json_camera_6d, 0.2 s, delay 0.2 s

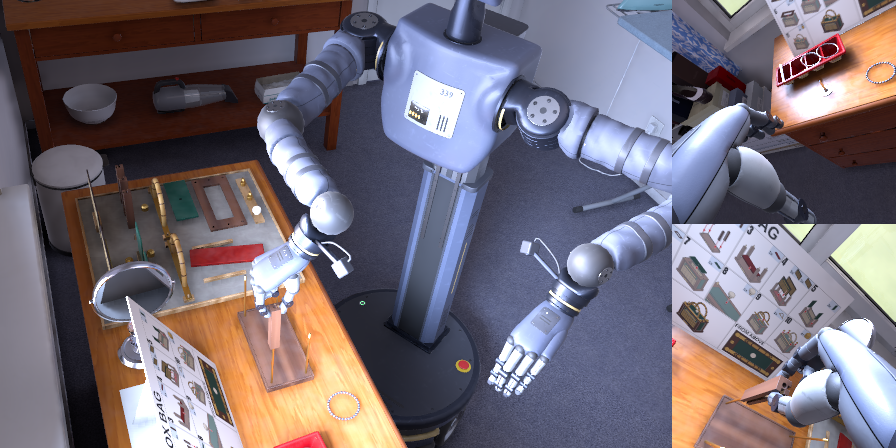R -111 155 1266, -7 73 68, -93 21 -31, 5, tips 15 32 124, 16 60 125, 7 45 63, -10 42 57, -22 41 52. L 318 247 1240, -9 74 66, 73 -40 55, 96, tips 15 12 123, 21 -106 124, 4 -106 125, -13 -107 122, -28 -104 102. Base. Camera 1202, 9 -74 -67
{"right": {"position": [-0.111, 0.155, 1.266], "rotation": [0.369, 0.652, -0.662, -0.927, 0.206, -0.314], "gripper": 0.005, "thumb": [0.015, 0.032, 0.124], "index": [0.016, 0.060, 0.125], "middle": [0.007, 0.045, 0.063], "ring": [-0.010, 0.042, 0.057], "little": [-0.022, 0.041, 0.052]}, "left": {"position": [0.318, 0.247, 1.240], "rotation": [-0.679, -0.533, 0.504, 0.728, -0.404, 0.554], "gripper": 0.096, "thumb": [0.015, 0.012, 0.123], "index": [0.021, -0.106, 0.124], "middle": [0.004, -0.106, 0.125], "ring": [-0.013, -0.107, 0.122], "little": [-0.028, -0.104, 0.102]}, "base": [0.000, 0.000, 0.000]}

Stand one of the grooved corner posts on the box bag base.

{"right": {"position": [-0.115, 0.189, 1.296], "rotation": [0.368, 0.666, -0.649, -0.928, 0.218, -0.303], "gripper": 0.000, "thumb": [0.016, 0.040, 0.122], "index": [0.017, 0.053, 0.123], "middle": [0.007, 0.045, 0.063], "ring": [-0.011, 0.042, 0.057], "little": [-0.021, 0.041, 0.052]}, "left": {"position": [0.318, 0.247, 1.240], "rotation": [-0.679, -0.533, 0.504, 0.728, -0.404, 0.554], "gripper": 0.096, "thumb": [0.015, 0.012, 0.123], "index": [0.021, -0.106, 0.124], "middle": [0.004, -0.106, 0.125], "ring": [-0.013, -0.107, 0.122], "little": [-0.028, -0.104, 0.102]}, "base": [0.000, 0.000, 0.000]}
